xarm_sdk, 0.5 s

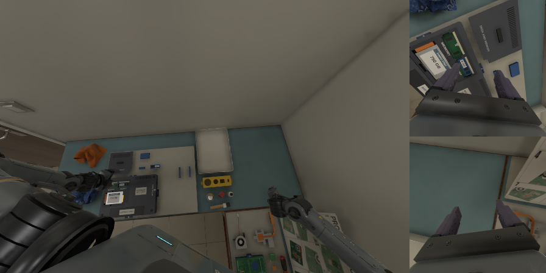R 367 -345 178, 35 -31 -88, -64 -77 1, 80. L 55 553 150, 16 10 -98, 99 -4 16, 80. Base. Head 25 68. Camera 212 24 1015, 34 16 -93, 42 -91 0
right.set_servo_cartesian([367.3, -345.0, 177.8, 179.3, -27.9, -39.7])
right.set_gripper_position(724)
left.set_servo_cartesian([54.8, 553.4, 150.4, 171.0, -6.2, 88.6])
left.set_gripper_position(719)
base.move(0.0, 0.0, 0.0)
head.move(25.0, 68.0)

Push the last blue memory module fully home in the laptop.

right.set_servo_cartesian([367.2, -344.9, 177.7, 179.3, -27.8, -39.7])
left.set_servo_cartesian([121.6, 497.3, 133.8, 184.2, -2.0, 137.3])
base.move(-0.1, -0.1, 0.0)
